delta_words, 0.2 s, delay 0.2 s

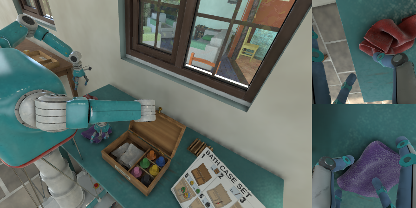R -269 771 640, -17 98 13, -78 -22 59, 48, tips 0 -31 123, 73 0 123, 0 30 123, -73 0 123. L -518 657 1030, -1 100 0, 100 1 -2, 45, tips 0 29 123, 95 0 110, 0 -29 123, -96 0 108. Base. Camera 811, 6 61 79, 100 -10 0

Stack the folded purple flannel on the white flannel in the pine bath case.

R right 3 up 11 near 2 tipnear 1 tipright 1 open 1t500500500i500500500m500502500r500500500 L close 1t500500500i502500498m500500500r501500500 B500500500
